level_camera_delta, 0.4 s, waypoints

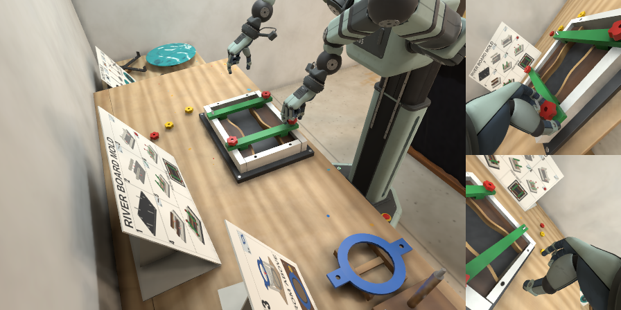R -14 508 971, -1 100 -2, -93 -1 -37, 38, tips 13 5 104, 13 74 105, 5 37 62, -8 33 55. L 151 588 766, -1 100 0, 92 1 38, 25, tips 12 -13 105, 12 -66 105, 6 -37 62, -8 -34 55. Base. Camera 681, -5 69 72, 100 7 0

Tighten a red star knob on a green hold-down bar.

R500500500500500500501t500500500i499500500m500500500r500500500 L521499525500499500507t501506500i501494500m500500500r500500500 B500500500
